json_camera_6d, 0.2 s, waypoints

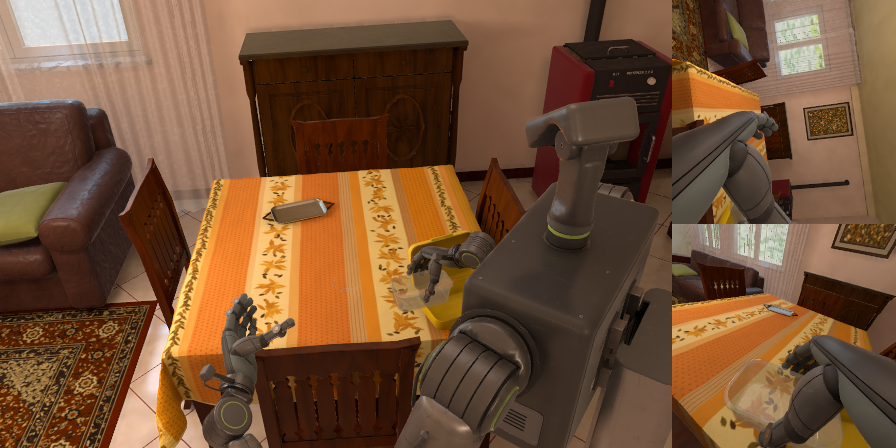R 241 171 1649, -33 80 51, -28 -60 75, 92, tips 19 -1 148, 25 110 150, 4 109 149, -15 107 145, -33 110 128. L -140 172 1183, 61 -72 33, 60 16 -78, 114, tips 16 32 135, 25 -144 135, 5 -144 136, -15 -145 132, -33 -139 110. Camera 1214, -5 -83 -55
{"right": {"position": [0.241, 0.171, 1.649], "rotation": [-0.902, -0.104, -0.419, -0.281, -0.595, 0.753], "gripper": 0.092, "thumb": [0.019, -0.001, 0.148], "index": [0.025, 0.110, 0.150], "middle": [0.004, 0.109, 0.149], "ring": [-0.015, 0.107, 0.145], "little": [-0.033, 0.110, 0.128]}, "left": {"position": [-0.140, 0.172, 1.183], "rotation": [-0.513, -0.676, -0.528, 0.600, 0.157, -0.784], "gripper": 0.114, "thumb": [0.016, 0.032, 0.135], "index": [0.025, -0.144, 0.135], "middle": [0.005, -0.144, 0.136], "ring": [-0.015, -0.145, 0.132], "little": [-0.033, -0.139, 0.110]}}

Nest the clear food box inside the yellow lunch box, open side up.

{"right": {"position": [0.307, 0.157, 1.667], "rotation": [-0.888, -0.085, -0.451, -0.323, -0.582, 0.746], "gripper": 0.077, "thumb": [0.018, 0.010, 0.149], "index": [0.025, 0.106, 0.150], "middle": [0.005, 0.107, 0.149], "ring": [-0.015, 0.106, 0.145], "little": [-0.032, 0.108, 0.129]}, "left": {"position": [-0.140, 0.172, 1.183], "rotation": [-0.513, -0.676, -0.528, 0.601, 0.157, -0.784], "gripper": 0.114, "thumb": [0.017, 0.033, 0.135], "index": [0.025, -0.144, 0.135], "middle": [0.005, -0.144, 0.137], "ring": [-0.015, -0.145, 0.132], "little": [-0.034, -0.141, 0.108]}}
